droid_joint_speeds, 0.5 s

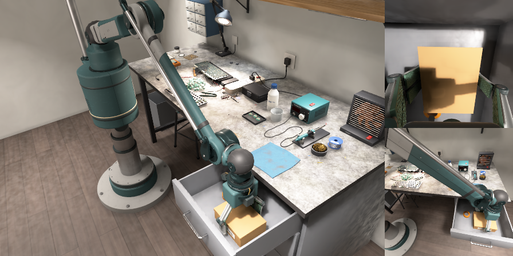R joints 84 75 132 0 90 6, 141 -1073 626, 0 0 -100, -100 0 0, 142. Torso joints 187. Camera -294 -1604 1543, 38 73 -57, 86 -51 -9

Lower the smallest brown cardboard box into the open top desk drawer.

[0.00, -0.11, -0.05, 0.00, 0.00, 0.00, 0.14, 0.000]
